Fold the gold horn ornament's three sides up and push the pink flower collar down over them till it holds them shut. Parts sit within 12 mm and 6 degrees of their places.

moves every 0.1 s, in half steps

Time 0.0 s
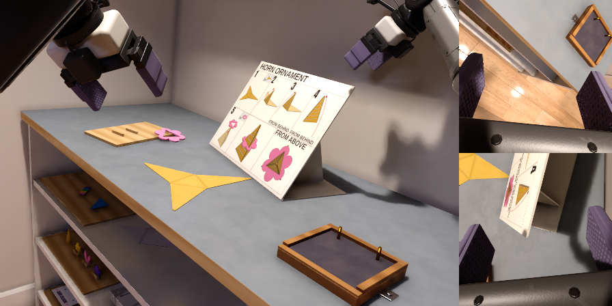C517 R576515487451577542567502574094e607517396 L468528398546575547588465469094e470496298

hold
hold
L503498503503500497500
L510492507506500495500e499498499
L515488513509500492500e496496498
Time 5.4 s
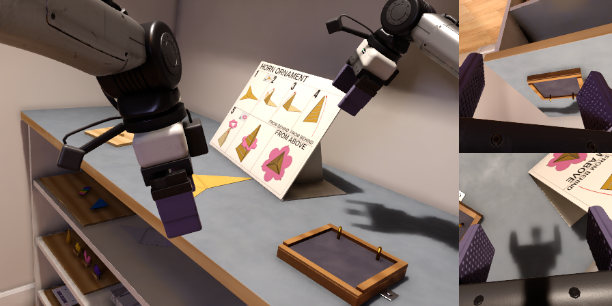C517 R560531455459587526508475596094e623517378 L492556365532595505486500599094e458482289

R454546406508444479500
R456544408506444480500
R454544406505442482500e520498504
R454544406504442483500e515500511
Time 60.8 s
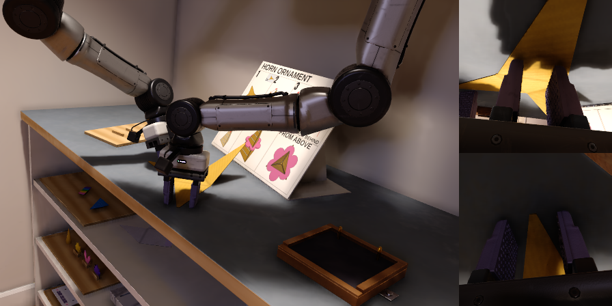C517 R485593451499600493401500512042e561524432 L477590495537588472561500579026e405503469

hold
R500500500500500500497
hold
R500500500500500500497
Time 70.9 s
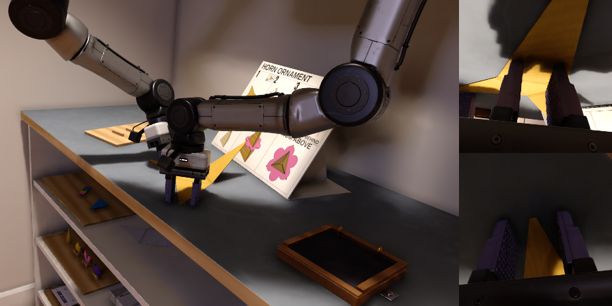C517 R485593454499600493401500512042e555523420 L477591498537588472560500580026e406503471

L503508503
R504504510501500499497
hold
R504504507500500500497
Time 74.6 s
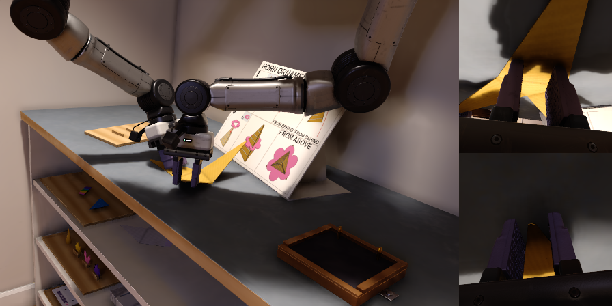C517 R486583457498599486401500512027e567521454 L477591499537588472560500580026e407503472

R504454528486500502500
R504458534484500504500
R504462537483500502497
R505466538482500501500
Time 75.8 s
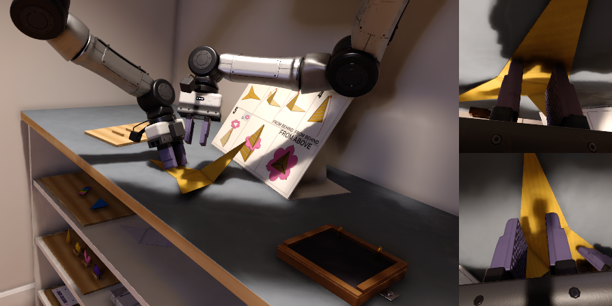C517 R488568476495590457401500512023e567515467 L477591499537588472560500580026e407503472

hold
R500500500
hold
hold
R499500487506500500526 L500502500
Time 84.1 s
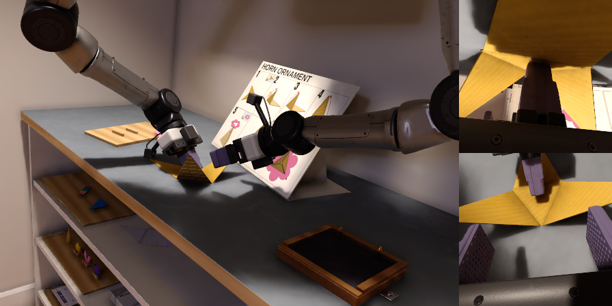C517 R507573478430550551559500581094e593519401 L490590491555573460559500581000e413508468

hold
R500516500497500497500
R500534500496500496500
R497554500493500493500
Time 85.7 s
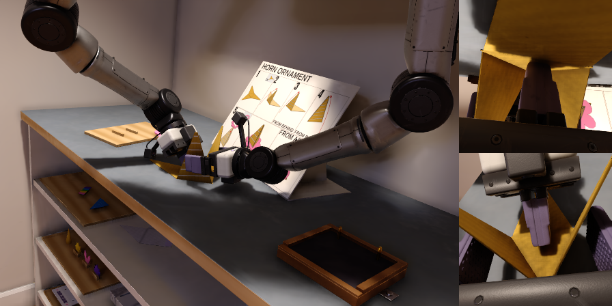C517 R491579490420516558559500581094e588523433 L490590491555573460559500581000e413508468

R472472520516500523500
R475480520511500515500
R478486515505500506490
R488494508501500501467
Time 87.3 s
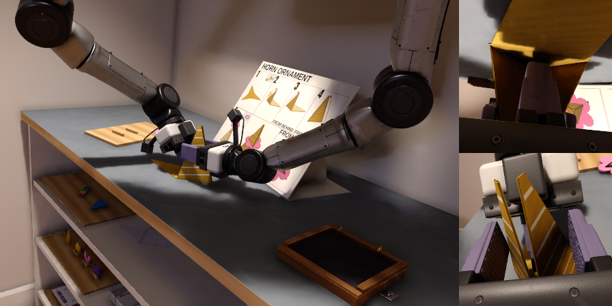C517 R486576493419504559559501581061e582524439 L487588493552577463558500581000e410507469

L453486535515500519540
L446494539521500529540
L446500539527500538540
L447502540531500542540
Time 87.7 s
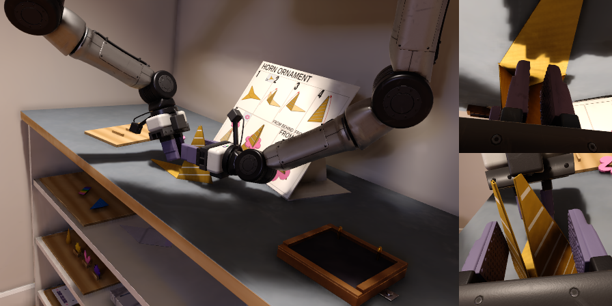C517 R486576493419504559559501581061e582524439 L476586501532592477558500581019e404501472

L445504540533500545538
L446504542533500545500
L449506539532500544500
L462516530524500532500
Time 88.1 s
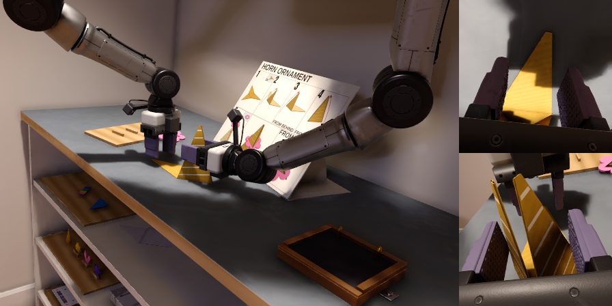C517 R486576493419504559559501581061e582524439 L465587508504600497558500581051e403499474

L477528516515500519500
L490532507507500510500
L497528503
L500516500
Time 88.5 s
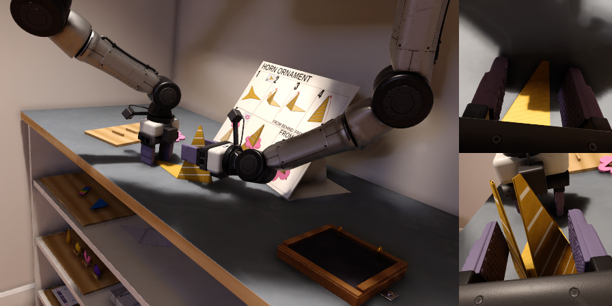C517 R486576493419504559559501581061e582524439 L462593511494600504558500581053e406502474

hold
hold
L504504502500504500497
L507504505500506500500
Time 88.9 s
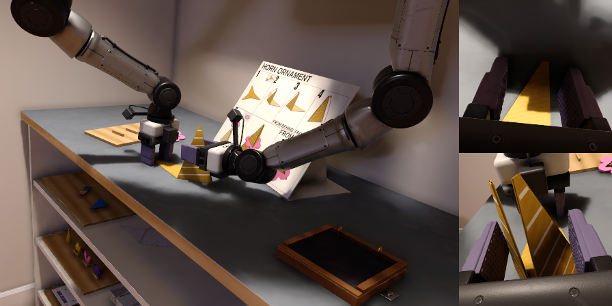C517 R486576493419504559559501581061e582524439 L462593511494600504560500580052e407502474

hold
L507504502500502500497
L506504500
L504504499500502500497
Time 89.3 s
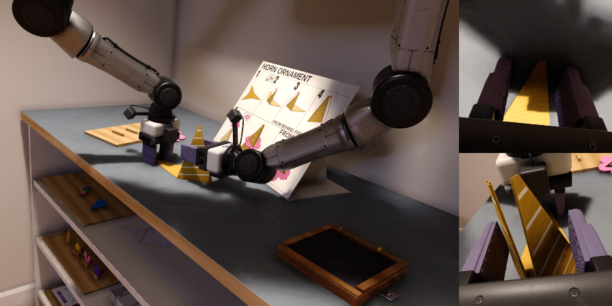C517 R486576493419504559559501581061e582524439 L463593512494600504561500579044e407502474

hold
L503504497500500500497
hold
L503504497500500500497
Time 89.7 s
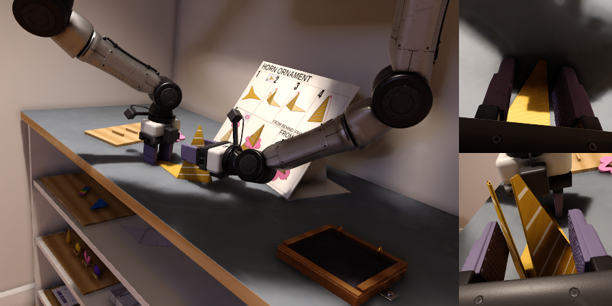C517 R486576493419504559559501581061e582524439 L463593512494600504561500579039e407502474

hold
L503504497500500500497
hold
L501504499499500499497
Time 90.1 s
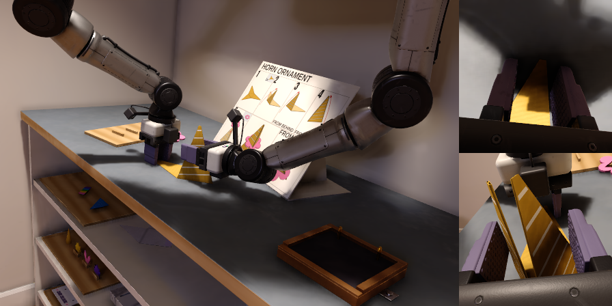C517 R486576493419504559559501581061e582524439 L463593512494600504561500579034e407502474

hold
L501504499500500500497
hold
L501504499500500500497
hold
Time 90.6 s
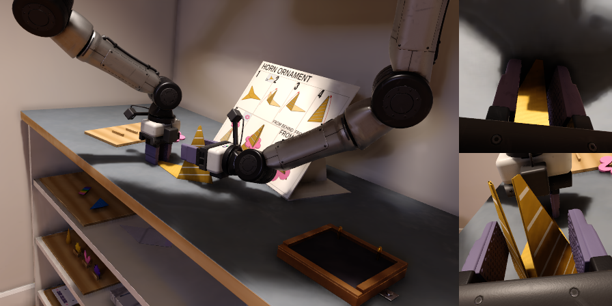C517 R486576493419504559559501581061e582524439 L463593511495600504561500579029e407502474

hold
hold
L503492497496500496500
L503478497492498488500
L506458495484498480500
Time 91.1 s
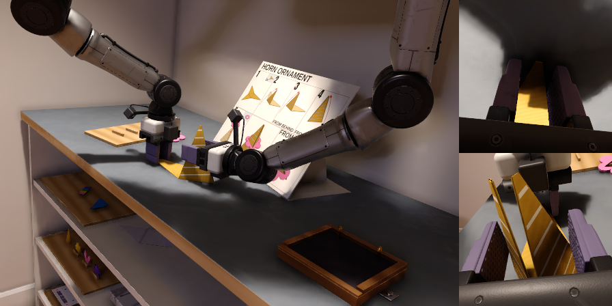C517 R486576493419504559559501581061e582524439 L464591511499600501560500580029e406501474

L510448491478500474500
L519446485481500474500
L525450480487500482497
L531454477497500497496
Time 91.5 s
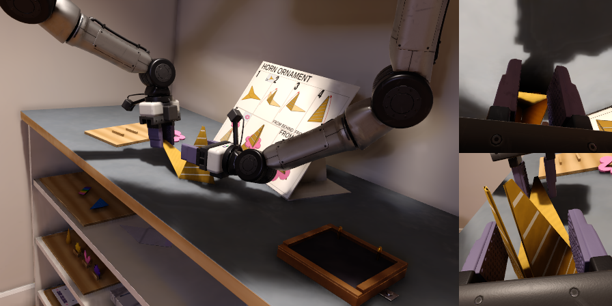C517 R486576493419504559559501581061e582524439 L467580508515598488560500580029e399496475

L531460477509500513508
L532468476519500526500
L534472475527500535497
R500500500 L535476473531500540500
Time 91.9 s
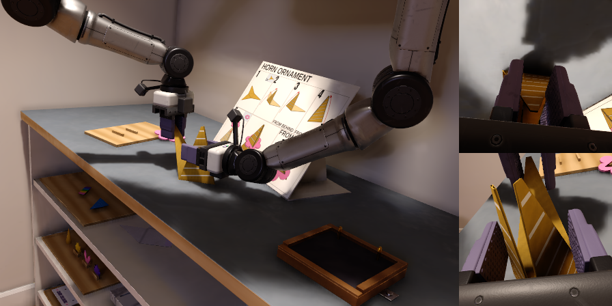C517 R486576493419504559559501581061e582524439 L474572503499600501560500580026e403498475

L535480473532500541500
L534484475531500540500
L531488477528500537508
L519494485516500523497
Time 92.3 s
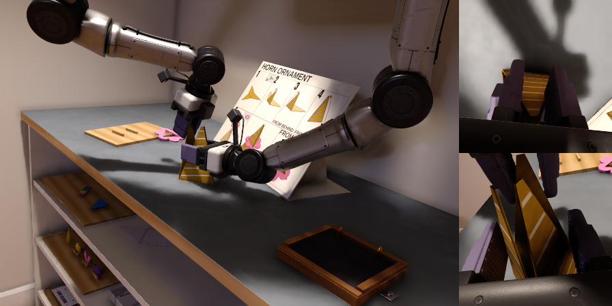C517 R486576493419504559559501581061e582524439 L480569498474595520560500580024e415506476

L506500495505500509518
hold
hold
L501502499500500500500
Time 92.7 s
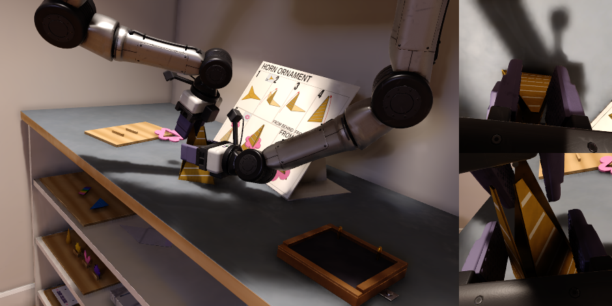C517 R486576493419504559559501581061e582524439 L481568497468591524560500580032e418507476

L500500500
hold
hold
hold
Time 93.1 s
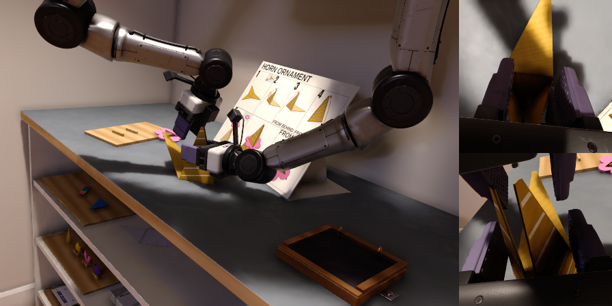C517 R486576493419504559559501581061e582524439 L481568497468591525560500580042e417507476

L493492507500500500540
L482482513500500500540
L466470528500496497540
L456466543503490492540
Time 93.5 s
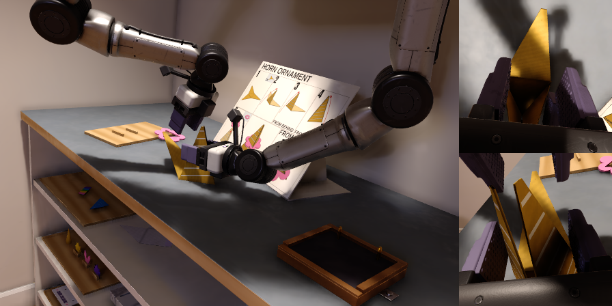C517 R486576493419504559559501581061e582524439 L478565500468592524559499580051e414504477

L448476562506478480540
L446494574508466471534
L445508585506456462500
L447516590506450456500
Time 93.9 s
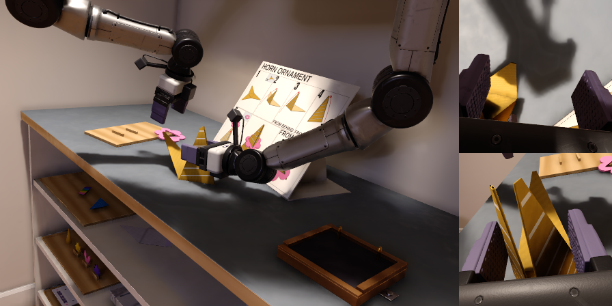C517 R486576493419504559559501581061e582524439 L466563515482596523537485592087e402497476

L448518591505446455500
L448520591502446455500
L449522593498446456500
L449524593493446457500
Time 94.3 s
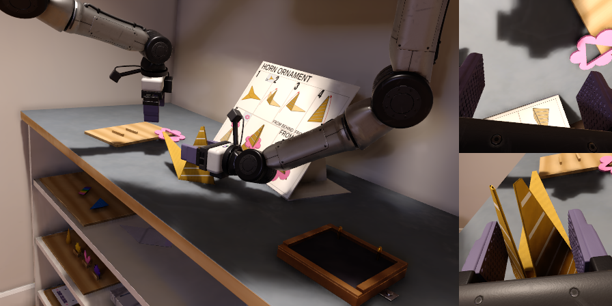C517 R486576493419504559559501581061e582524439 L456566533502598522498478598094e396494473

L450528590490448457500
L453532584489452458500
L462530571489460464500
L472524553490468474500
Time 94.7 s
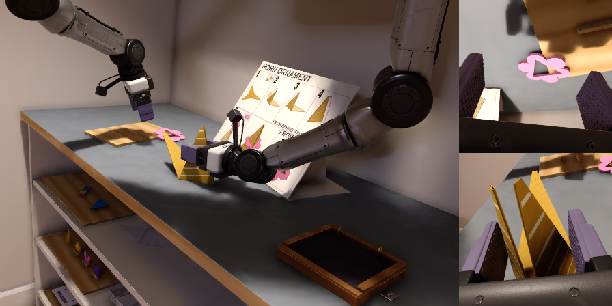C517 R486576493419504559559501581061e582524439 L445573553527594519454495589094e400495477

L486514529493482487500
hold
L500502500
hold
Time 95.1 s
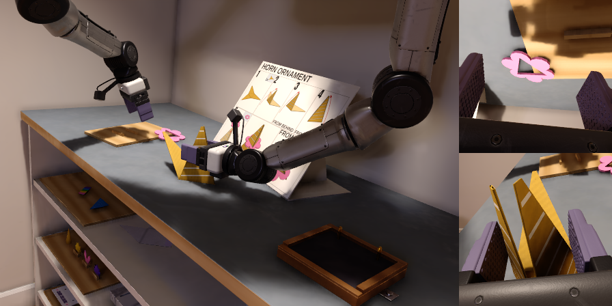C517 R486576493419504559559501581061e582524439 L443575557531593519447500585094e403496479

L503502500501500501486
L514508506504500502500
L528516512506502503500
L544524522508502506500
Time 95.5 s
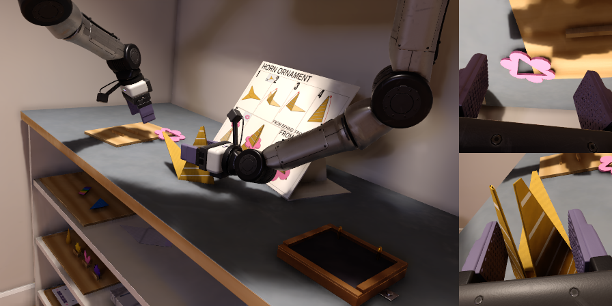C517 R486576493419504559559501581061e582524439 L445576558530593521448497585082e405497480

L555528528511502506500
L561532531512502508500
L558532531512502508500
L547534525510502507500
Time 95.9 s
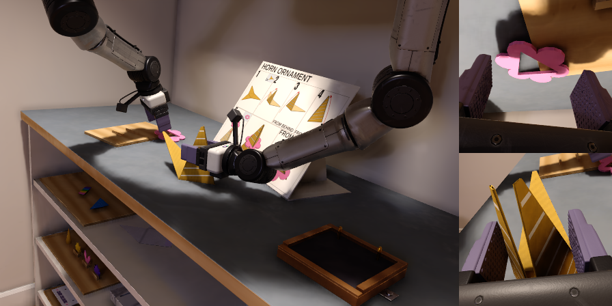C517 R486576493419504559559501581061e582524439 L458583564525593528450488585080e418502485

L530536518507500505500
L514532512
L503524506
L500512503
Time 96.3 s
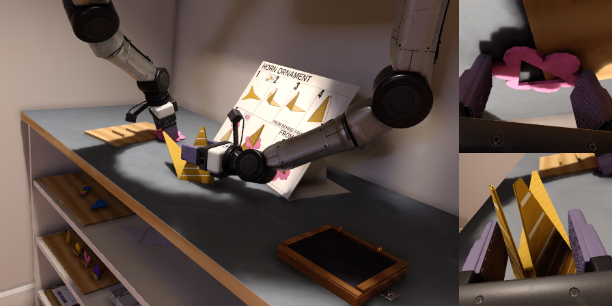C517 R486576493419504559559501581061e582524439 L462590567523592531450484585080e427504488

L499504501
hold
hold
L500502503500500500494
L501502504
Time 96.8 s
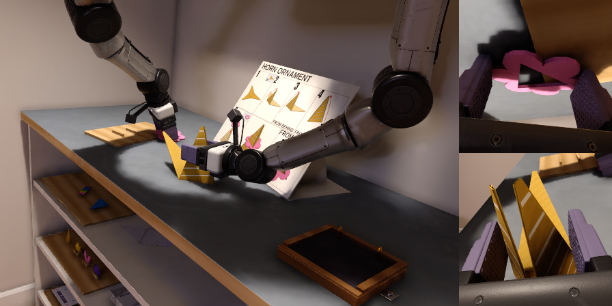C517 R486576493419504559559501581061e582524439 L462590567523592530450485585080e428504489

L501502504501500501493
hold
L501502501500500500493
hold
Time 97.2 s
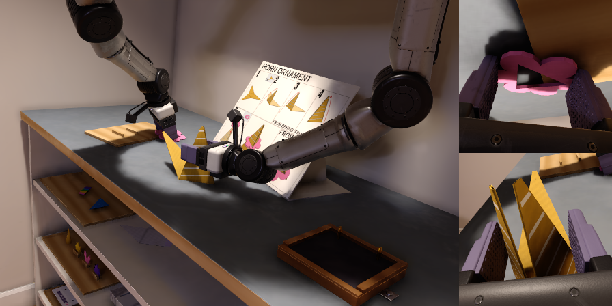C517 R486576493419504559559501581061e582524439 L462590568523592531450484585067e428503489

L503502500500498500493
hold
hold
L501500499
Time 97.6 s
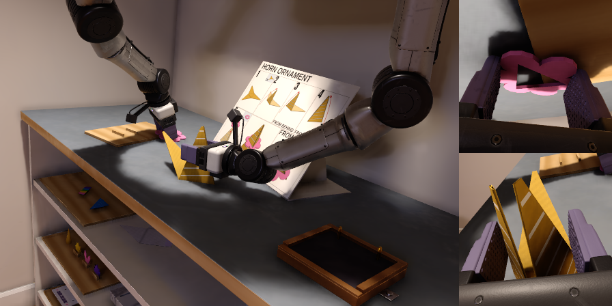C517 R486576493419504559559501581061e582524439 L462590568523592531449484585065e428504489

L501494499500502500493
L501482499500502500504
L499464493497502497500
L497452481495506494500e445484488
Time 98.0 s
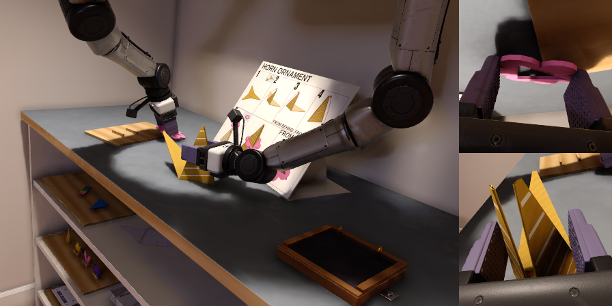C517 R486576493419504559559501581061e582524439 L462585567524592530451485586066e424503488

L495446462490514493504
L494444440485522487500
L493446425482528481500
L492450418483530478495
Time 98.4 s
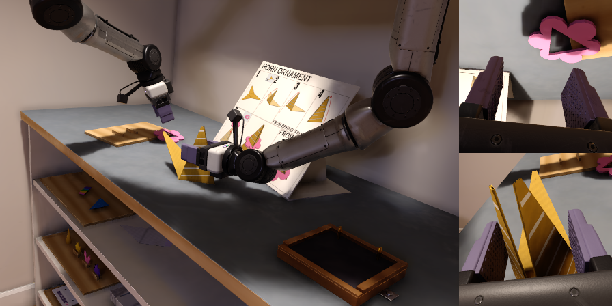C517 R486576493419504559559501581061e582524439 L461574556535592518462496592060e409498482

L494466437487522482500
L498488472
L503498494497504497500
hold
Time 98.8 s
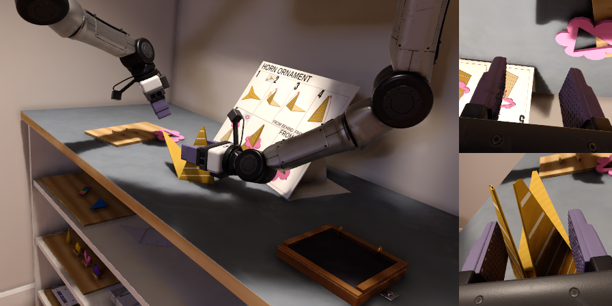C517 R486576493419504559559501581061e582524439 L460570548543590509472505596055e403496479

hold
hold
hold
L501510513503494503524
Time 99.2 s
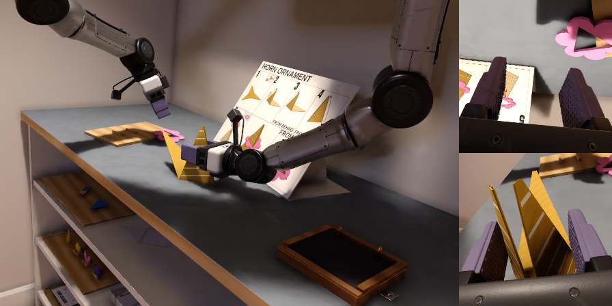C517 R486576493419504559559501581061e582524439 L460570548543590509471505596055e403496479

L500522527505486509500
L501534540509480513500
L501544551514474515500
L499548555515472516500
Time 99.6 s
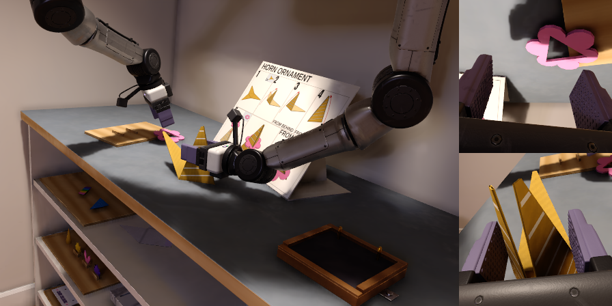C517 R486576493419504559559501581061e582524439 L460578558532592522456494590079e410500482

L501548554515472513500
L503546541511480509500
L503544524507488505500
L502534514
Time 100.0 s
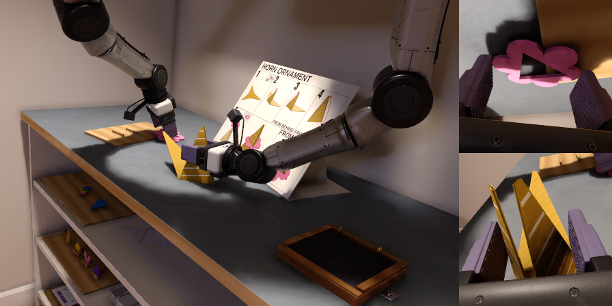C517 R486576493419504559559501581061e582524439 L461588565524592531446486583079e422503486

L500524508503498503500
L498512504
hold
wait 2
L501502501500500500493
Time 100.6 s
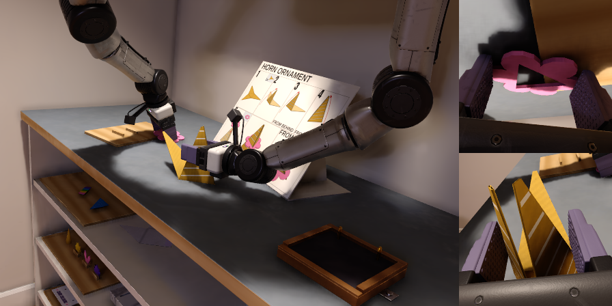C517 R486576493419504559559501581061e582524439 L461590566523592532446485583079e425504487

hold
hold
L501502501500502500493
L500502500500502500493
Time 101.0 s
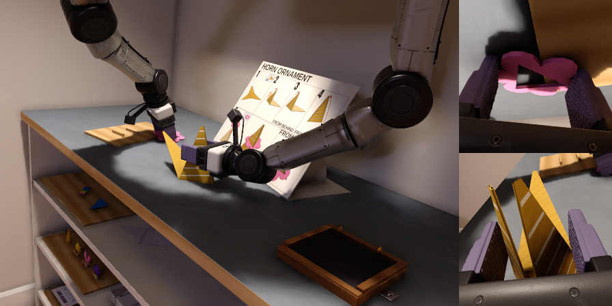C517 R486576493419504559559501581061e582524439 L461590566523592531447485583066e426504487

L500502500500500500493
L500502500500498500493
hold
L501502499500500500493
L501502499500500500504
hold
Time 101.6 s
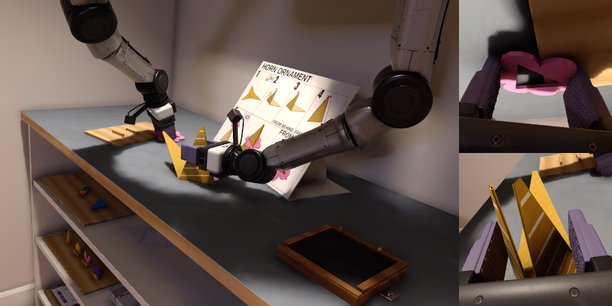C517 R486576493419504559559501581061e582524439 L461590566523592532446485583065e426504487

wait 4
L500494500
L500482497
L499466493499504499500
L498452483496508496500
